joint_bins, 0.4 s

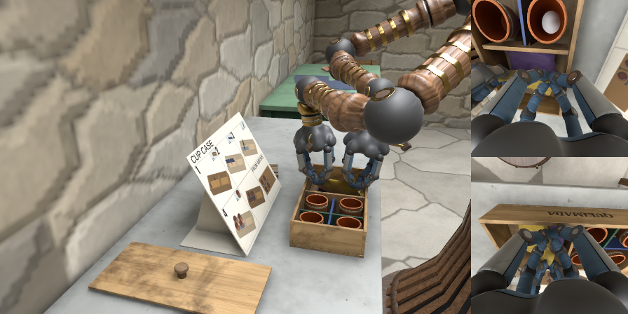R joints -1 67 -104 110 56 -89 68, 392 197 88, 14 0 -99, 67 73 9, 5, tips 0 -10 179, 14 0 177, 1 14 178, -15 0 178. L joints 57 65 -107 117 68 -91 -69, 507 199 89, -14 -1 -99, 68 72 -10, 6, tips 0 11 179, 15 1 179, 0 -14 178, -14 -1 179. Torso joints 428. Base. Camera 394 1338 624, 30 -88 -38, -95 -31 -3

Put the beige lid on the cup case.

126 128 130 127 129 127 128 30 128 127 127 129 128 128 128 128 128 128 128 128 130 129 128 129 129 128 127 30 128 128 127 129 128 127 128 127 128 129 128 127 128 128 128 128
